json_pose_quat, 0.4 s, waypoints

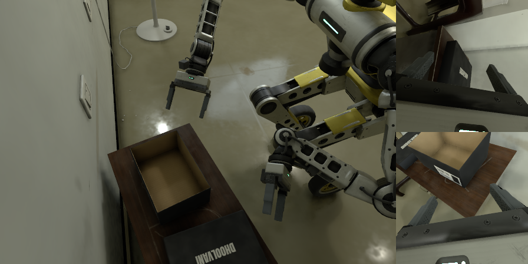R 532 -22 515, 43 66 -62, 84 -54 0, 110. L 378 373 494, 45 84 -31, 50 5 86, 110. Camera 636 573 1167, -15 -60 -79, -97 24 1
{"right": {"position": [0.532, -0.022, 0.515], "rotation": [0.211, -0.789, -0.430, -0.385], "gripper": 0.110}, "left": {"position": [0.378, 0.373, 0.494], "rotation": [0.019, 0.362, 0.723, 0.588], "gripper": 0.110}}

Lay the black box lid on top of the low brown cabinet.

{"left": {"position": [0.376, 0.372, 0.501], "rotation": [0.015, 0.360, 0.723, 0.589]}}
